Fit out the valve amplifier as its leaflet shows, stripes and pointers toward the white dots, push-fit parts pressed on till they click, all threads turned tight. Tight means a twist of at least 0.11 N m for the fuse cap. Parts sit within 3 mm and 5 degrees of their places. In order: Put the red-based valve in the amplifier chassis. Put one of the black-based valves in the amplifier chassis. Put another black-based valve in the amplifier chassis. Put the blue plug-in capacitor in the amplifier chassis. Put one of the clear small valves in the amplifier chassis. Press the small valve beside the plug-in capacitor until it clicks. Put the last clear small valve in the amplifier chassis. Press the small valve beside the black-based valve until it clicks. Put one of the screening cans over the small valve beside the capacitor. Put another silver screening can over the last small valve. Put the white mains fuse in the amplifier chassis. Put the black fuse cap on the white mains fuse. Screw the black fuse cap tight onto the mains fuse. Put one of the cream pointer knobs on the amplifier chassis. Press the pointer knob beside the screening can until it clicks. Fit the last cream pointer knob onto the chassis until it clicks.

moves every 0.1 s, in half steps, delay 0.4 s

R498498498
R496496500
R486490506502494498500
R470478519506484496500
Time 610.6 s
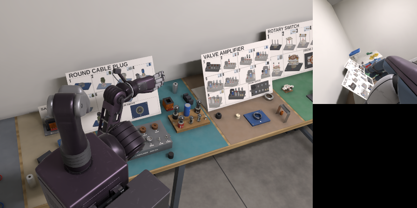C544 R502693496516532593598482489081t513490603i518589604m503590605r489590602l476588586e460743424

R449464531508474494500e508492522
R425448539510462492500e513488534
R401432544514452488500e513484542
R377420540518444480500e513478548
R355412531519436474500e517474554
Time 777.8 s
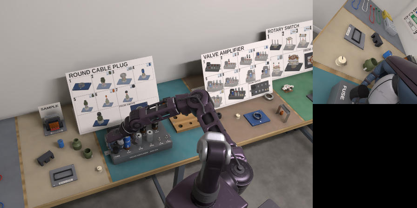C544 R466772464501600501400501497012t514521605i513554606m506538558r492535552l482533547e549699461

hold
hold
Rt500501500m500500501
Rt499501500i500501500m500498504r500500502l500500501
Rl500500502
Rt499506500i500494500m499499503r500499503l500499503
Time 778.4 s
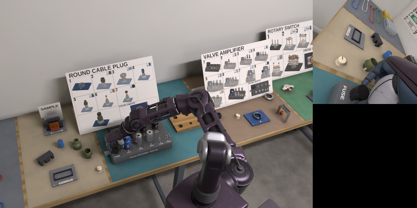C544 R467772464501600501400501497019t514517605i513559606m506538558r492535552l482533547e549699461

Ri500494500
Rt500506500i500494500
Rt500502499i500497499m500500501
Rt500506498i501493498m501500500r500500499l501501499
Rt501511497i502489497m500500498r500500497l501501498
Rt501513497i502487496m500500497
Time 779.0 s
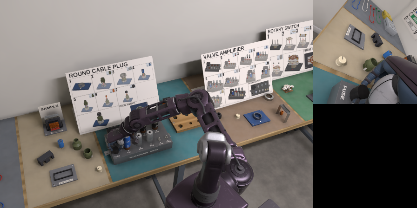C544 R467772464501600501400501497013t513521605i513556606m505537562r492534555l482532550e549699461

Rl501500498
Rm500500497r500500498l500500498
Rr500500498
Rm500500497r500500498l500500498
hold
Rm500500497r500500498l500501498
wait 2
Rm500501498r500501498l500501498
hold
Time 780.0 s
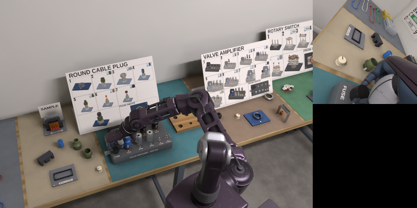C544 R466772464501600501400501497011t513522604i513554605m505537556r492534550l482533545e549699461

hold
hold
Rr500501499
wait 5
R502498496
hold
hold
Rt501514496i502487496
Rt501505499i501495499m500500501r500500501l500500501
Rt500495500i500504500m500500502r500499502
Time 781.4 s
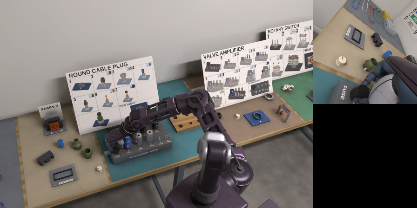C544 R467772464501600501400501497012t513522604i513555605m505538553r492536547l482535543e549699461

Rt498495500i502504500l500499502
Rt493497500i507502500m500500502r500500502
Rt488502500i512498500m500500502r500500502
Rt487506500i513494500l501500501
Rt491508500i508493500m500500502
Rt500510500i501491499r500500501l500500501
Rt507512499i494488497l500500501
Rt510513499i492487496
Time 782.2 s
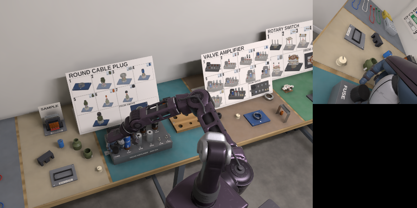C544 R467772464501600501400501497017t506519604i520558606m505538555r492535550l481534545e549699461

Rt511508499i494491497m500500501
Rt512508499
Ri495492496r500500501
Rt511510498i494491496l500500501
Rt511511497i493491496
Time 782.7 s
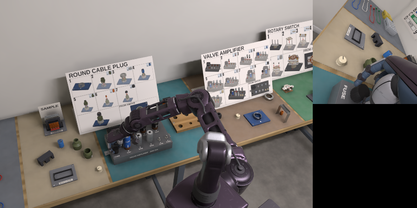C544 R467772464501600501400501497003t500527605i525549605m505538557r492535551l482534546e549699461

Rt512512496i494490496
Ri495489496
Rt510514496i497488496
hold
Rt502499500i498501500
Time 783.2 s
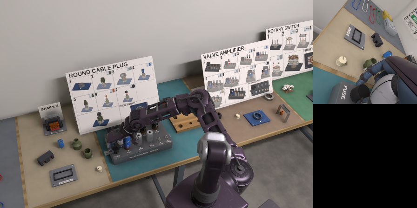C544 R467772464501600501400501497009t505524605i520552606m505538558r492535552l482534547e549699461

Rt501496499i499504499
Rt500495499i499504499
Rt495497499i504502499
Rt489501500i510499500
Rt485505500i514495500
